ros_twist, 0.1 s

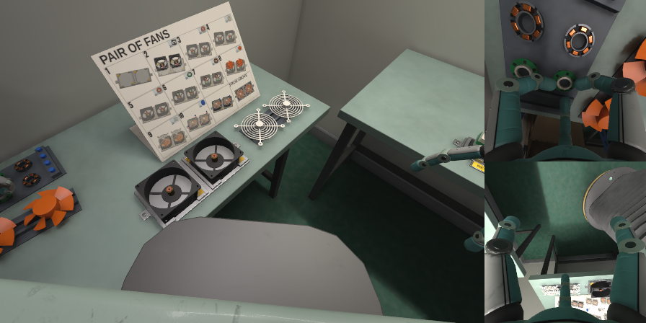R 297 -355 196, 0 0 -100, -24 97 0, 142, tips 0 -82 147, 71 41 147, -71 41 147. L 309 645 30, 0 0 -100, 13 -99 0, 31, tips 0 24 132, 20 -12 132, -20 -11 132. Base. Camera 95 7 543, 57 5 -82, 8 -100 0

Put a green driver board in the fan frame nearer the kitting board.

right_twist: {linear: {x: 0.000, y: 0.000, z: 0.000}, angular: {x: 0.00, y: 0.00, z: 0.00}}
right_gripper: {position: 0.142}
right_thumb: {thumb_x: 0.000, thumb_y: 0.000, thumb_z: 0.000}
right_index: {index_x: 0.000, index_y: 0.000, index_z: 0.000}
right_middle: {middle_x: 0.000, middle_y: 0.000, middle_z: 0.000}
left_twist: {linear: {x: -0.001, y: 0.000, z: -0.034}, angular: {x: 0.00, y: 0.00, z: 0.00}}
left_gripper: {position: 0.031}
left_thumb: {thumb_x: 0.000, thumb_y: 0.000, thumb_z: 0.000}
left_index: {index_x: 0.000, index_y: 0.000, index_z: 0.000}
left_middle: {middle_x: 0.000, middle_y: 0.000, middle_z: 0.000}
cmd_vel: {linear: {x: 0.000, y: 0.000}, angular: {z: 0.00}}
